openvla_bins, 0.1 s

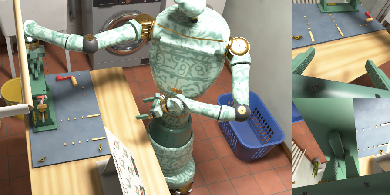R -546 -134 1802, 1 89 46, 96 -14 25, 16. L -21 58 1843, -85 14 50, 28 -68 68, 110. Base. Camera 1532, 9 -69 -71

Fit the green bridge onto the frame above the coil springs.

128 128 128 128 128 128 1 128 128 128 128 128 128 255 128 128 128
